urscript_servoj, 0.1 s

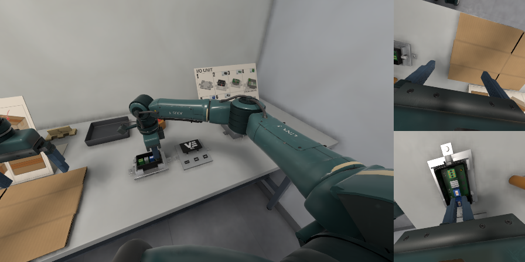R joints 85 11 -88 71 -96 90 -30, 524 -24 56, 0 -1 -100, 100 0 0, 13. L joints 111 54 -106 100 -78 89 -136, 464 274 158, 0 0 -100, 0 100 0, 110. Torso joints 364. Base. Camera 110 -32 466, 73 -29 -61, -37 -93 0
servoj([1.4766, 0.1984, -1.5384, 1.2447, -1.6682, 1.5653, -0.5243]) # right
rq_move(225) # right
servoj([1.9401, 0.9461, -1.8487, 1.7503, -1.3567, 1.5583, -2.3686]) # left
rq_move(0) # left
set_torso([0.364])
set_base([0.000, 0.000, 0.0000])

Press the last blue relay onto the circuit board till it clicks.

servoj([1.4614, 0.1980, -1.5481, 1.2441, -1.6818, 1.5473, -0.5235]) # right
rq_move(239) # right
